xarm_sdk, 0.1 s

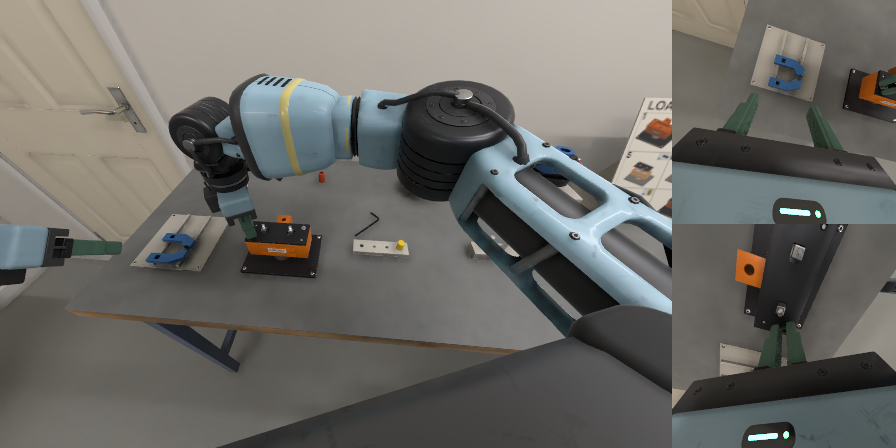R 536 82 97, 0 1 -100, -98 -20 0, 9. L 497 313 159, 57 -15 -81, -26 -97 -1, 66. Base. Head -14 47. Camera 193 -19 445, 66 -16 -73, -24 -97 0
right.set_servo_cartesian([536.0, 82.0, 96.8, 179.9, 0.5, -78.3])
right.set_gripper_position(66)
left.set_servo_cartesian([496.9, 313.3, 158.7, -179.6, -36.2, -15.2])
left.set_gripper_position(512)
base.move(0.0, 0.0, 0.0)
head.move(-13.8, 47.0)

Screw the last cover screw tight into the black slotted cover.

right.set_servo_cartesian([536.0, 81.9, 95.8, 179.8, 0.5, -88.8])
right.set_gripper_position(0)
left.set_servo_cartesian([497.2, 313.4, 158.4, -179.6, -36.1, -15.2])
base.move(-0.1, 0.0, 0.0)
head.move(-13.7, 46.9)
